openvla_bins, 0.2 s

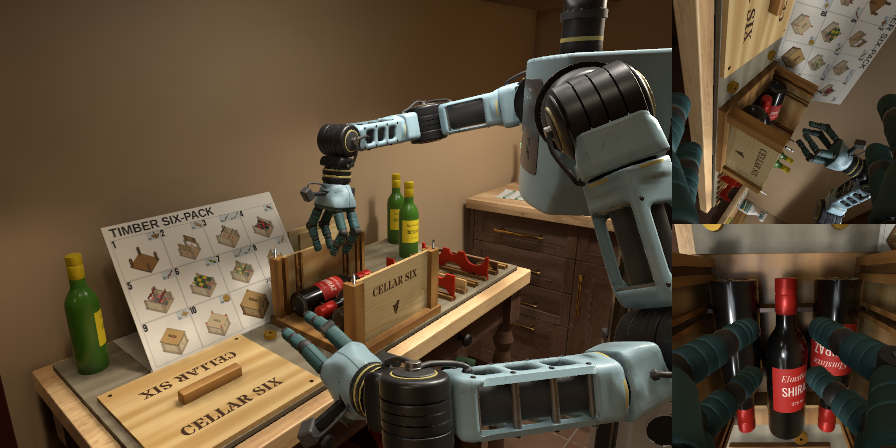R -8 47 1038, -6 98 17, -71 -16 68, 30, tips 18 -23 131, 19 23 131, -19 23 131, -19 -23 131. L -13 191 658, -40 8 91, -51 -85 -14, 112, tips 19 66 131, 19 -66 131, -19 -66 131, -19 66 131. Base. Camera 533, -3 -96 -27

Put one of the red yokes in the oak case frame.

131 128 131 128 134 129 64 128 129 128 128 126 128 128 126 128 128 130 128 128 128 128 128 128 128 255 128 128 128 128 128 128 128 128 128 128 128 128 128 128 128
